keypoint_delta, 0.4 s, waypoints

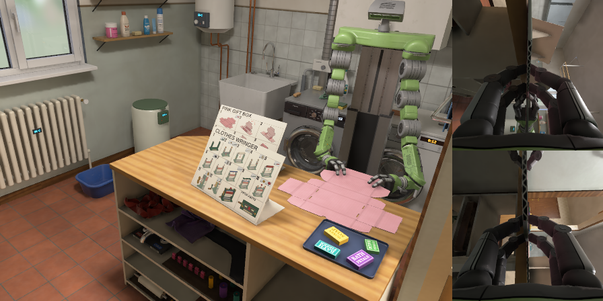R 625 886 1622, 14 0 -99, 0 -100 0, 0, tips 18 -7 146, 18 6 146, -18 6 146, -18 -7 146. L 753 887 1523, -97 0 -23, 0 -100 0, 0, tips 18 6 146, 18 -7 146, -18 -6 146, -18 6 146. Base. Camera 1739, 2 43 90, 100 -4 0

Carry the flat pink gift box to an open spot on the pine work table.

R499495500499500501499500501t500523486i500468478m500469480r500531480 L501495500499496500499505500t500478487i500532479m500532479r500468479 B500500500
